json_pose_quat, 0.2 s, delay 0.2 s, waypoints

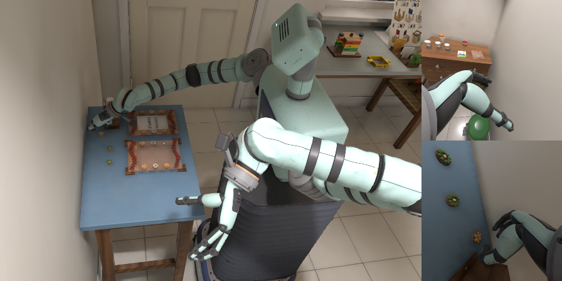R 643 -310 31, 15 -38 -91, 93 36 0, 21, tips 13 16 90, 14 62 91, 6 37 62. L 425 412 479, 83 -2 -55, 16 -95 28, 81, tips 13 10 103, 18 -89 104, 3 -89 105. Base. Camera 512 722 1023, -22 -67 -71, -98 17 13
{"right": {"position": [0.643, -0.310, 0.031], "rotation": [0.175, 0.552, 0.807, -0.118], "gripper": 0.021, "thumb": [0.013, 0.016, 0.090], "index": [0.014, 0.062, 0.091], "middle": [0.006, 0.037, 0.062]}, "left": {"position": [0.425, 0.412, 0.479], "rotation": [0.086, 0.870, 0.137, 0.466], "gripper": 0.081, "thumb": [0.013, 0.010, 0.103], "index": [0.018, -0.089, 0.104], "middle": [0.003, -0.089, 0.105]}, "base": [0.000, 0.000, 0.000]}

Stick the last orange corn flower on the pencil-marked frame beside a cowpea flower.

{"right": {"position": [0.642, -0.311, 0.018], "index": [0.013, 0.062, 0.091]}, "left": {"position": [0.425, 0.412, 0.478], "rotation": [0.087, 0.870, 0.135, 0.467]}, "base": [0.000, 0.001, 0.000]}
